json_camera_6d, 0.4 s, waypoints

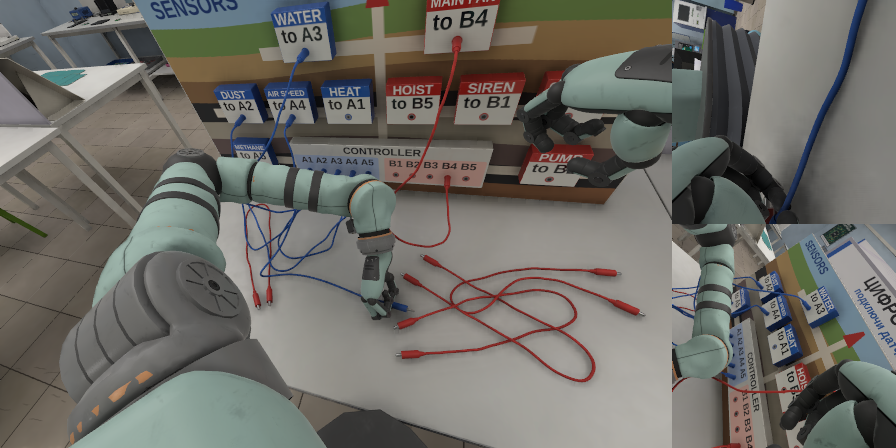R 189 -55 247, 23 38 90, -56 -70 44, 7, tips 15 26 90, 15 54 91, 5 36 62. L 103 152 524, 57 68 45, 45 -72 52, 0, tips 15 -31 87, 16 -46 88, 5 -37 59. Base. Head 49 41. Camera 509, -16 -64 -75
{"right": {"position": [0.189, -0.055, 0.247], "rotation": [-0.797, 0.601, -0.057, -0.560, -0.702, 0.441], "gripper": 0.007, "thumb": [0.015, 0.026, 0.090], "index": [0.015, 0.054, 0.091], "middle": [0.005, 0.036, 0.062]}, "left": {"position": [0.103, 0.152, 0.524], "rotation": [-0.683, 0.099, 0.723, 0.450, -0.723, 0.524], "gripper": 0.000, "thumb": [0.015, -0.031, 0.087], "index": [0.016, -0.046, 0.088], "middle": [0.005, -0.037, 0.059]}, "base": [0.000, 0.000, 0.000], "head": [0.851, 0.721]}

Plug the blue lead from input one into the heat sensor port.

{"right": {"position": [0.189, -0.054, 0.246], "rotation": [-0.797, 0.601, -0.056, -0.560, -0.702, 0.440], "gripper": 0.007, "thumb": [0.015, 0.026, 0.090], "index": [0.015, 0.054, 0.091], "middle": [0.005, 0.037, 0.062]}, "left": {"position": [0.094, 0.116, 0.482], "rotation": [-0.683, 0.099, 0.724, 0.450, -0.724, 0.524], "gripper": 0.000, "thumb": [0.015, -0.034, 0.088], "index": [0.016, -0.043, 0.089], "middle": [0.005, -0.037, 0.056]}, "base": [0.000, 0.000, 0.000], "head": [0.849, 0.721]}
